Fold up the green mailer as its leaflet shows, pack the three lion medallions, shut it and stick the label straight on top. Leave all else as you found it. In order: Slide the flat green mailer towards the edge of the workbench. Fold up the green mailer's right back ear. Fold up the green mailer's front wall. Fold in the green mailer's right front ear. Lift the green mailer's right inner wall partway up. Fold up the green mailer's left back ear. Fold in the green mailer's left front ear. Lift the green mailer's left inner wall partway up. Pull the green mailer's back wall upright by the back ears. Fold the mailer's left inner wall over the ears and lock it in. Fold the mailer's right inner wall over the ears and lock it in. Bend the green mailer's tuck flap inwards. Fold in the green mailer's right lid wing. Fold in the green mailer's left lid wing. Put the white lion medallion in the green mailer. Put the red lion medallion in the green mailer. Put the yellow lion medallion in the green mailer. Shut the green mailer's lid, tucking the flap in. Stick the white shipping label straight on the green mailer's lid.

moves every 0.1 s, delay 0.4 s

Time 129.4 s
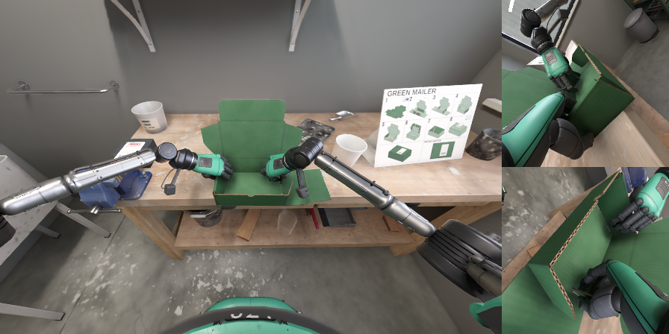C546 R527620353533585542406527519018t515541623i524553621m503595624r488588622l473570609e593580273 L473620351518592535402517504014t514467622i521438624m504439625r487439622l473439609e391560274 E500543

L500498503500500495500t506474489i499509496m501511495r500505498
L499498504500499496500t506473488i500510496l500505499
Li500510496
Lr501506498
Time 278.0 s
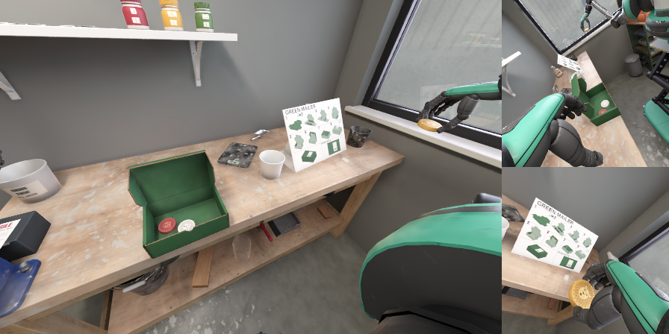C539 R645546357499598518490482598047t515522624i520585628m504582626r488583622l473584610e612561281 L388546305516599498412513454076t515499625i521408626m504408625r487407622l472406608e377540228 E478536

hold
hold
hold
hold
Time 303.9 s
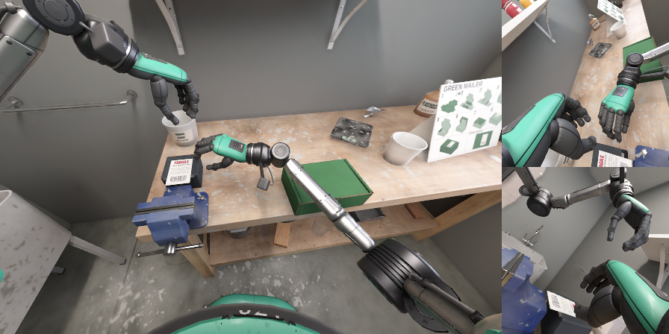C546 R464587336424564513437423509028t515525624i521568625m504568625r488569622l472571609e569593268 L460551339500600505429503430026t515474624i521433625m504433625r487432621l472430609e387546275 E504543

hold
hold
hold
hold
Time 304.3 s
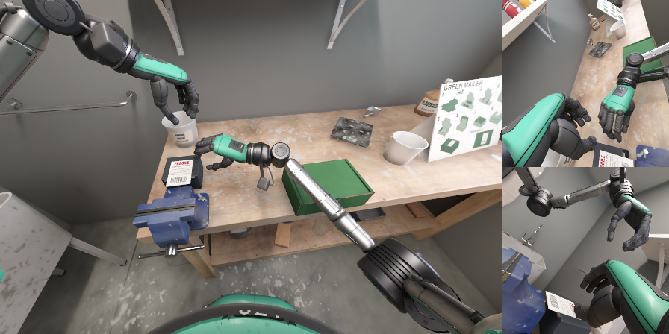C546 R464586336424564513437423509028t515525624i521568625m504568625r488569622l472571609e567593268 L459551339499600505429503430026t515474624i521433625m504433625r487432621l472430609e385546275 E504543

R493515496500496504500
R484530493501492508500
R482533494501494508500
R484527497501496505500
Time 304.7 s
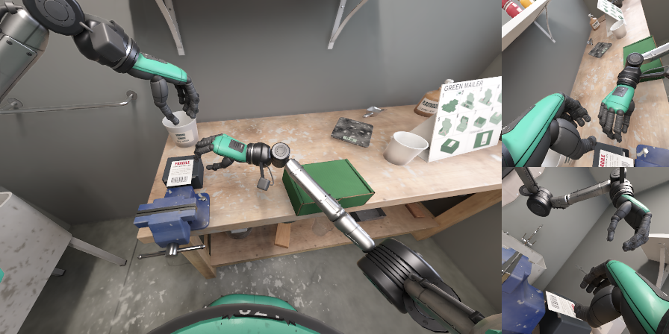C546 R464587336424564513437423509028t515525624i521568625m504568625r488569622l472571609e568593268 L459551339499600505429503430026t515474624i521433625m504433625r487432621l472430609e386546275 E504543

R487522499
R490518500
R495511500
hold
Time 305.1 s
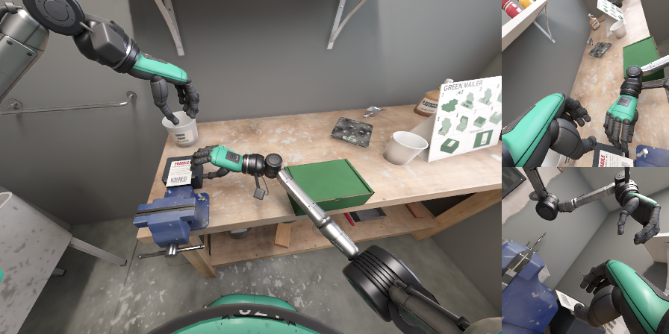C546 R459594334419558507442418504028t515525624i521568625m504568625r488569622l472571609e559596265 L459551339499600505429503430026t515474624i521433625m504433625r487432621l472430609e385546275 E504543

hold
hold
R493500501
R486501501
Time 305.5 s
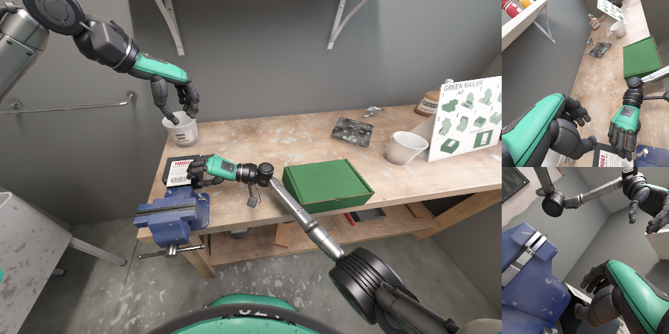C546 R454603334417555506445417502028t515525624i521568625m504568625r488569622l472571609e553597264 L459551339499600505429503430026t515474624i521433625m504433625r487432621l472430609e385546275 E504543

R484501501e492495506
R486501501e495495507
R488498501e496495507
R490498500e497496506
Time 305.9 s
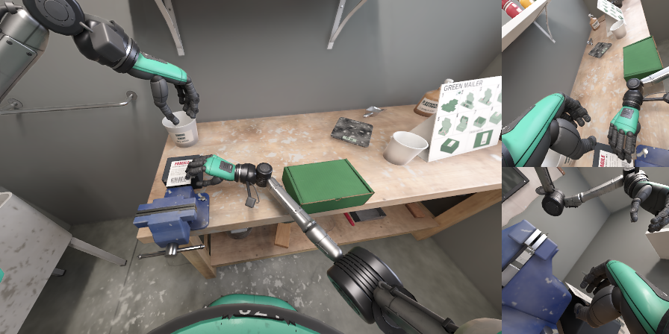C546 R452604335417555506445417502028t515525624i521568625m504568625r488569622l472571609e552596265 L459551339499600505429503430026t515474624i521433625m504433625r487432621l472430609e385546275 E504543

R494496501e500496505
R497495500e502497504
Re503499502
hold
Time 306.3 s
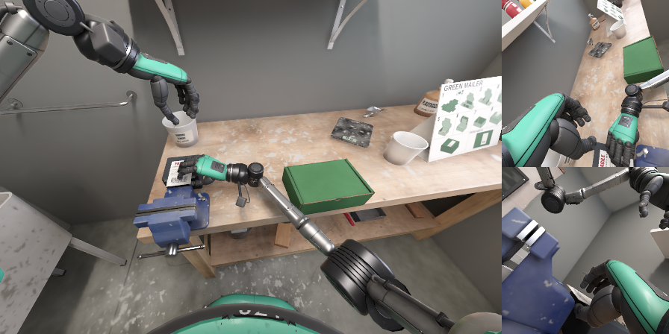C546 R447604335417555506445417502028t515525624i521568625m504568625r488569622l472571609e549594267 L459551339499600505429503430026t515474624i521433625m504433625r487432621l472430609e386546275 E504543

hold
hold
hold
Ri501497500m500496500
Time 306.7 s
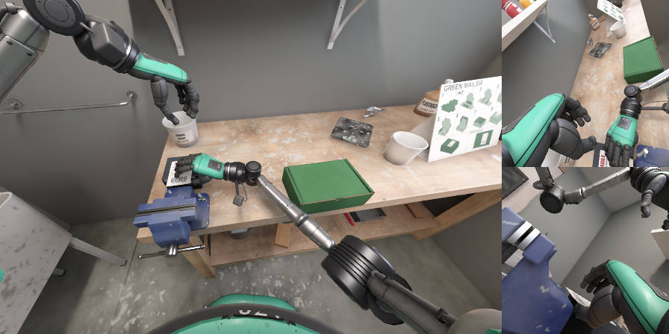C546 R445603335417555506445417502028t515525624i521568625m504568625r488569622l472571609e549593269 L459551339499600505429503430026t515474624i521433625m504433625r487432621l472430609e385546275 E504543

Ri501492498m500493497
Rm500493497
Ri500493498m500493497
Ri500494498m500494497
Ri500494498m500494497
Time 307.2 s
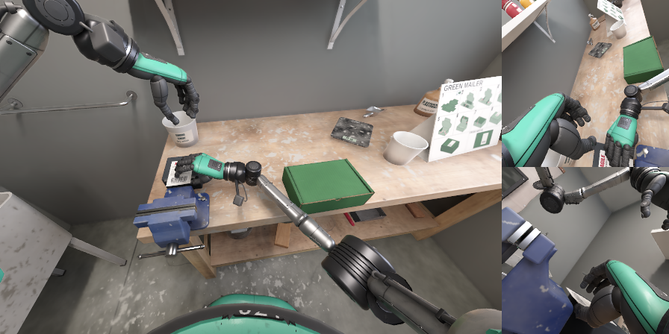C546 R445603335417555506445417502027t515525624i521568625m504568625r488569622l472571609e549593269 L459551339499600505429503430026t515474624i521433625m504433625r487432621l472430609e386546275 E504543

Ri500495498m500494497
Ri499495499m501495498
Ri499496499m501495499
Ri499496499m500495499
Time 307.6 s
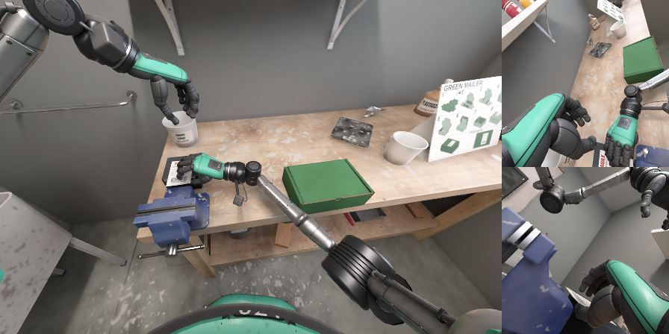C546 R445603335417555506445417502017t515525624i521558623m504558621r488569622l472571609e549593269 L459551339499600505429503430026t515474624i521433625m504433625r487432621l472430609e385546275 E504543

Ri500495498m500495498
Ri500495498m500495497
Rt501507500i500495498m500497498
Rt500507500
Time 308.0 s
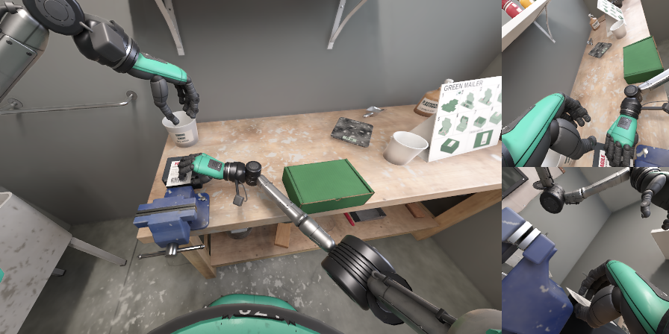C546 R445603335417555506445417502011t515525624i521551621m505551619r488569622l472571609e549593269 L459551339499600505429503430026t515474624i521433625m504433625r487432621l472430609e385546275 E504543

Rt500508500i500498499
Rt500509499
Rt500509499i500498499
Rt500510498i499497499
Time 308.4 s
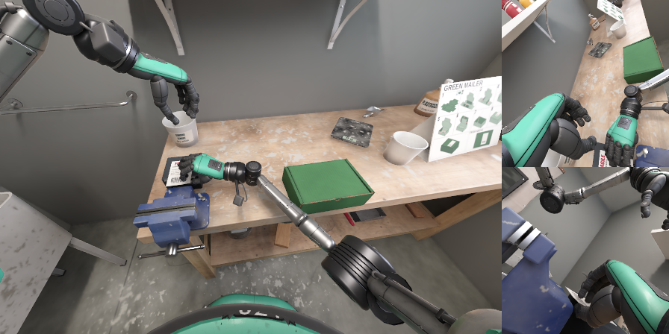C546 R445603335417555506445417502004t515527624i521546619m505545616r488569622l472571609e549593269 L459551339499600505429503430026t515474624i521433625m504433625r487432621l472430609e385546275 E504543

Rt500511498i499496499m500499500
Rt500512497m500498500
Ri500495498
Ri500494497m501497499
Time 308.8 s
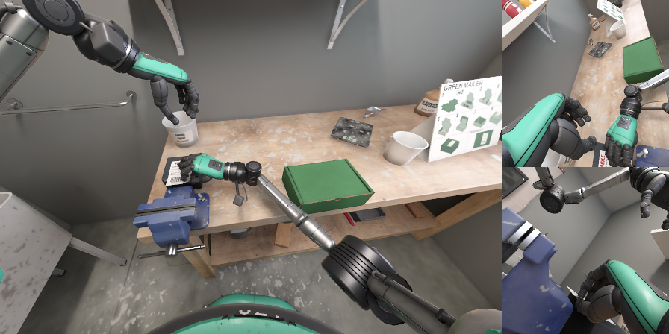C546 R445603335417555506445417502000t516533625i521545618m504545616r488569622l472571609e549593269 L459551339499600505429503430026t515474624i521433625m504433625r487432621l472430609e385546275 E504543

Ri500495497m501497498
hold
hold
R499494501
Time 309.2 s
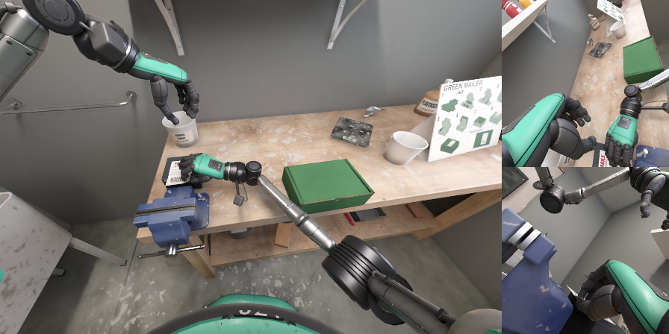C546 R445603335417555506445417502000t515534625i520544619m504545617r488569622l472571609e550593269 L459551339499600505429503430026t515474624i521433625m504433625r487432621l472430609e385546275 E504543

R500488501
R501485501
R501485500
R503481500
